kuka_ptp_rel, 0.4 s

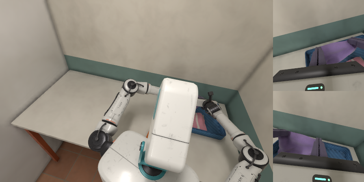R joints 99 21 -108 64 -110 22 38, 784 -56 156, 79 40 -47, 45 -89 0, 2. L joints 108 13 -114 75 -124 61 87, 732 97 158, 80 13 -58, 16 -99 0, 2. Torso joints 242. Base. Camera -123 -17 887, 63 36 -69, 55 -83 7

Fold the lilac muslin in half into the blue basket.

R: PTP_REL {A1 3.89, A2 0.80, A3 -0.43, A4 0.41, A5 3.10, A6 -0.79, A7 -1.45}
R: GRIP(2.1)
L: PTP_REL {A1 3.89, A2 0.20, A3 -0.36, A4 1.71, A5 -2.11, A6 0.65, A7 1.66}
L: GRIP(0.0)
SET_torso({t1 -2.3})
